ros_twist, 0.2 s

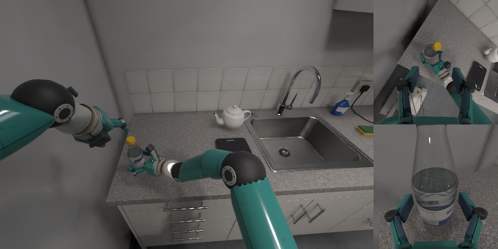R 614 188 996, 48 84 -23, 87 -50 0, 88. L 503 184 1244, 59 -3 -81, 42 -84 34, 66. Camera 147 -5 1561, 78 -5 -63, -6 -100 0

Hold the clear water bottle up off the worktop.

right_twist: {linear: {x: -0.007, y: -0.009, z: 0.000}, angular: {x: 0.00, y: 0.00, z: 0.00}}
right_gripper: {position: 0.096}
left_twist: {linear: {x: 0.000, y: 0.000, z: 0.000}, angular: {x: 0.00, y: 0.00, z: 0.00}}
left_gripper: {position: 0.066}
